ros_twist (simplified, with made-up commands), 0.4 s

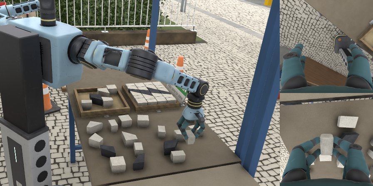R 286 -600 932, 0 -1 -100, -79 61 0, 27, tips 19 -20 130, 19 23 131, -19 22 131, -19 -21 131. L 351 403 1091, 0 0 -100, 0 -100 0, 112, tips 19 66 131, 19 -66 131, -19 -66 131, -19 66 131. Base. Camera -761 -1058 1646, 74 52 -44, 60 -80 7

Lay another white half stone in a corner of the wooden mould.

right_twist: {linear: {x: 0.042, y: 0.263, z: 0.003}, angular: {x: 0.00, y: 0.00, z: 0.60}}
right_gripper: {position: 0.012}
right_thumb: {thumb_x: 0.000, thumb_y: 0.000, thumb_z: 0.000}
right_index: {index_x: 0.000, index_y: 0.000, index_z: 0.000}
right_middle: {middle_x: 0.000, middle_y: 0.000, middle_z: 0.000}
right_ring: {ring_x: 0.000, ring_y: 0.000, ring_z: 0.000}
left_twist: {linear: {x: 0.001, y: 0.002, z: -0.001}, angular: {x: 0.00, y: 0.00, z: 0.00}}
left_gripper: {position: 0.112}
left_thumb: {thumb_x: 0.000, thumb_y: 0.000, thumb_z: 0.000}
left_index: {index_x: 0.000, index_y: 0.000, index_z: 0.000}
left_middle: {middle_x: 0.000, middle_y: 0.000, middle_z: 0.000}
left_ring: {ring_x: 0.000, ring_y: 0.000, ring_z: 0.000}
cmd_vel: {linear: {x: 0.000, y: 0.000}, angular: {z: 0.000}}
